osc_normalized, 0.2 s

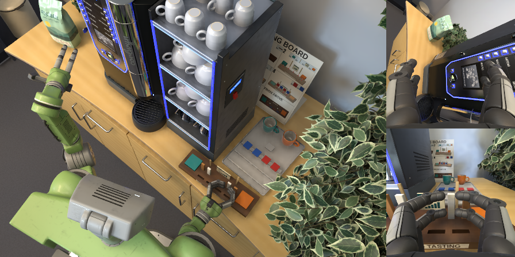R 439 -165 69, 98 -18 1, -18 -98 1, 16, tips 18 -16 131, 18 16 131, -18 15 131, -18 -15 131. L 443 524 440, 74 50 -44, 60 -20 78, 126, tips 18 74 147, 18 -74 147, -18 -74 147, -18 74 147. Base. Camera -19 -275 1493, 39 23 -89, 47 -88 -2

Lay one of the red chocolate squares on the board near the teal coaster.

[-0.094, 0.011, 0.065, 0.000, 0.000, 0.000, 0.75, 0.000, 0.007, 0.000, 0.000, 0.000, 0.000, 0.000, 0.000, 0.000, 0.000, 0.000, 0.000, 0.000, 0.000, 0.000, 0.000, 0.000, 0.000, -1.00, 0.000, 0.000, 0.000, 0.000, 0.000, 0.000, 0.000, 0.000, 0.000, 0.000, 0.000, 0.000, 0.000, 0.000, 0.000]
